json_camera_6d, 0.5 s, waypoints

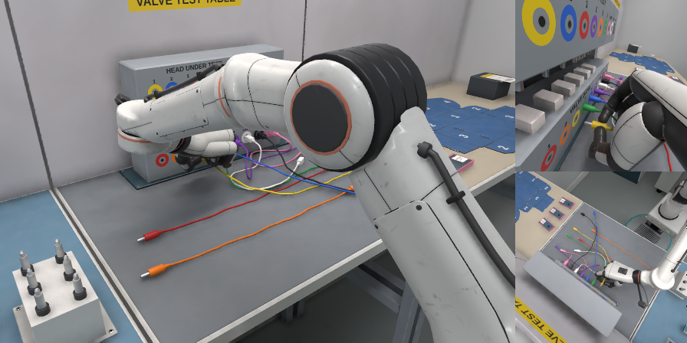R -126 -25 957, -11 51 85, 76 -50 40, 0, tips 25 51 154, 26 79 156, 9 64 89, -15 61 80, -31 59 73. Base. Camera 1312, 1 -89 -45
{"arm": {"position": [-0.126, -0.025, 0.957], "rotation": [-0.636, -0.695, 0.337, 0.764, -0.504, 0.403], "gripper": 0.000, "thumb": [0.025, 0.051, 0.154], "index": [0.026, 0.079, 0.156], "middle": [0.009, 0.064, 0.089], "ring": [-0.015, 0.061, 0.080], "little": [-0.031, 0.059, 0.073]}, "base": [0.000, 0.000, 0.000]}

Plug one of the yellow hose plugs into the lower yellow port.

{"arm": {"position": [-0.127, -0.025, 0.959], "rotation": [-0.638, -0.693, 0.335, 0.762, -0.507, 0.403], "gripper": 0.000, "thumb": [0.026, 0.056, 0.152], "index": [0.026, 0.075, 0.155], "middle": [0.009, 0.064, 0.089], "ring": [-0.015, 0.062, 0.079], "little": [-0.031, 0.059, 0.072]}, "base": [0.000, 0.000, 0.000]}
